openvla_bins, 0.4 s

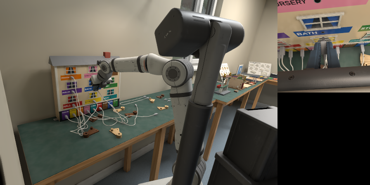R -266 -24 932, -50 51 70, 74 -16 65, 11. Base. Camera 1246, 9 -94 -32

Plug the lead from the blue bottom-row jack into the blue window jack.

120 124 136 128 128 128 0 128 128 128
